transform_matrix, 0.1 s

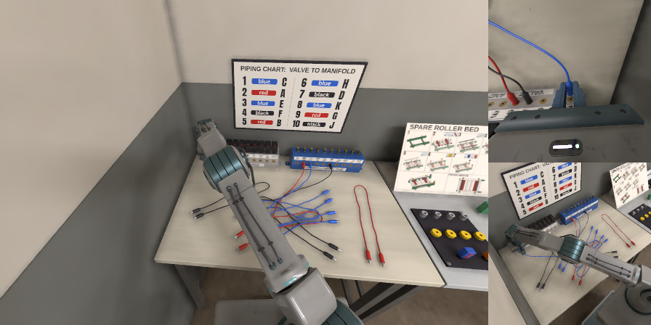R 746 277 56, 21 -2 -98, 11 99 0, 12. Base. Camera 7 148 706, 75 -2 -66, -2 -100 0
matrix: -0.972 0.106 0.212 0.746 0.104 0.994 -0.023 0.277 -0.213 0.000 -0.977 0.056; gripper: 0.012
base: 0.000 0.000 0.000

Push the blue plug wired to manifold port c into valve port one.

matrix: -0.972 0.105 0.212 0.746 0.103 0.994 -0.022 0.276 -0.213 0.001 -0.977 0.053; gripper: 0.000
